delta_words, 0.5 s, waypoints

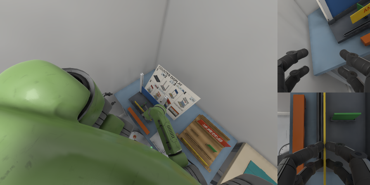R 61 761 223, -20 95 24, 77 0 64, 0, tips 19 -5 146, 18 9 146, -18 8 146, -18 -6 146. L -232 712 339, 62 52 59, 35 49 -80, 57, tips 19 36 146, 18 -36 146, -18 -36 147, -18 36 146. Base. Camera 840, 0 87 49, 100 0 0

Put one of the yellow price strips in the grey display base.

R left 26 down 14 away 32 tipaway 1 cw 2 tipleft 1t500511495i500485493m500483492r500517492 L down 1 away 1 open 1t500500500i500500500m500500500r500500500 B500500500
